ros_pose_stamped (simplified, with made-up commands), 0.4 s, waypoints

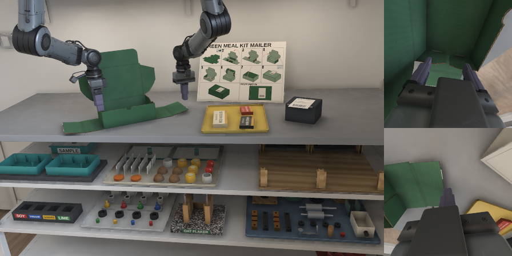R 328 -276 55, 1 2 -100, 6 -100 -2, 0. L 328 121 85, 1 0 -100, -100 0 -1, 79. Base. Camera -1205 274 534, 87 -33 -36, -37 -93 -6
right_pose: {position: {x: 0.3276, y: -0.2764, z: 0.0551}, orientation: {x: -1.000, y: -0.030, z: -0.005, w: 0.009}}
right_gripper: {position: 0.0000}
left_pose: {position: {x: 0.3276, y: 0.1209, z: 0.0848}, orientation: {x: -0.708, y: 0.706, z: -0.003, w: 0.003}}
left_gripper: {position: 0.0793}
base: {forward: 0.0000, left: 0.0000, turn_left: 0.000}

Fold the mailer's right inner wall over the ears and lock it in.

right_pose: {position: {x: 0.3282, y: -0.2845, z: 0.0454}, orientation: {x: -1.000, y: -0.002, z: 0.001, w: 0.001}}
left_pose: {position: {x: 0.3267, y: 0.1213, z: 0.0806}, orientation: {x: -0.708, y: 0.706, z: -0.001, w: 0.000}}
left_gripper: {position: 0.0792}
base: {forward: 0.0001, left: 0.0000, turn_left: 0.000}
